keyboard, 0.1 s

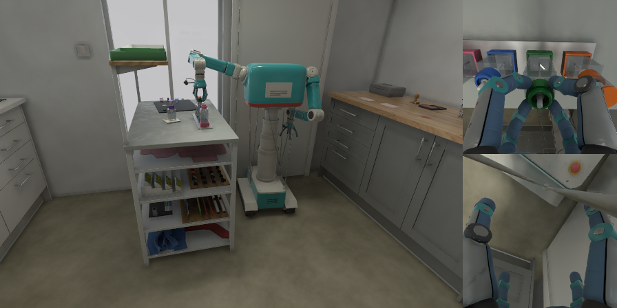R 521 776 2092, 0 100 -1, 8 1 100, 126, tips 0 -73 123, 72 0 123, 0 72 123, -72 0 123. L -191 367 1628, 0 100 0, -87 0 50, 33, tips 0 23 123, 23 0 123, 0 -23 123, -23 0 123. Base. Camera 1356, 1 42 91, 100 -2 0

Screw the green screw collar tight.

L> q12 z3
